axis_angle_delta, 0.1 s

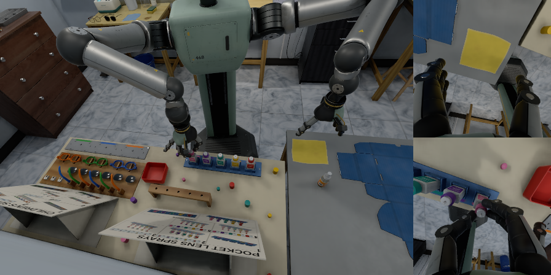R 446 -125 859, 0 0 -100, 20 -98 0, 16, tips 0 -19 145, 23 8 146, 0 15 147, -23 102 130. L 419 392 890, -1 0 -100, 4 -100 0, 126, tips 0 76 145, 23 -74 147, 0 -74 147, -23 -74 147. Base. Camera 916 24 1557, -60 -9 -79, 1 99 -12

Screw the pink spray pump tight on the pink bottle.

right position: 0.0 0.5 0.0; rotation: 0.00 0.00 -1.00 30.0; gripper: 0.0; thumb: 0.0 1.0 -0.4; index: 0.0 -0.4 -0.2; middle: 0.0 -0.8 -0.2; ring: 0.0 -0.5 0.4
left position: 0.0 0.0 0.0
base: 0.0 0.0 0.0
